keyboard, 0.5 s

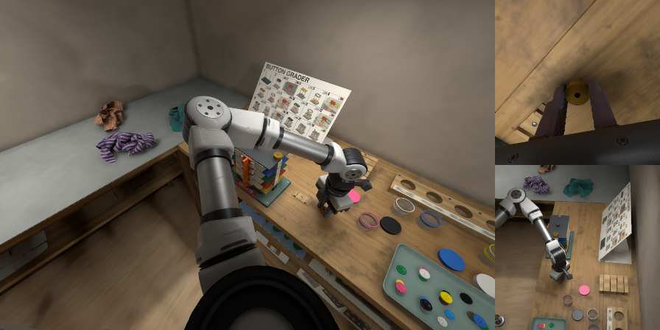R 257 573 327, 0 100 0, 26 0 -96, 26. Base. Head 10 47. Camera 594, 0 73 68, 100 0 0

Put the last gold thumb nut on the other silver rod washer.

> r108 q35 x26
